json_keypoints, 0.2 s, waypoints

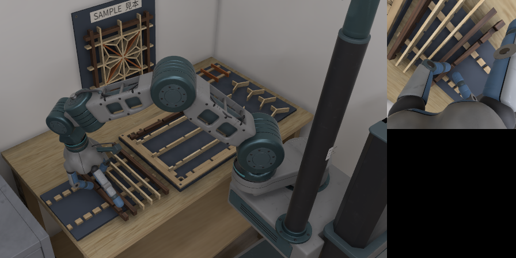R 406 469 854, 2 -19 -98, -10 98 -19, 13, tips 0 -16 157, 129 0 133, 0 16 157, -129 0 133. Base. Camera -408 785 1759, 59 -49 -64, -60 -80 5
{"arm": {"points": [403.7, 491.3, 972.3, 407.6, 452.8, 857.5, 404.2, 484.8, 851.3], "thumb": [0.0, -15.9, 157.5], "index": [128.9, 0.0, 133.2], "middle": [0.0, 15.8, 157.1], "ring": [-128.9, 0.0, 133.2]}, "base": [0.0, 0.0, 0.000]}

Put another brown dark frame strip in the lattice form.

{"arm": {"points": [402.8, 490.8, 967.2, 407.1, 451.8, 852.6, 403.7, 484.2, 846.2], "thumb": [0.0, -16.6, 157.5], "index": [128.4, 0.0, 132.7], "middle": [0.0, 15.9, 157.1], "ring": [-128.4, 0.0, 132.7]}, "base": [0.1, 0.0, 0.000]}
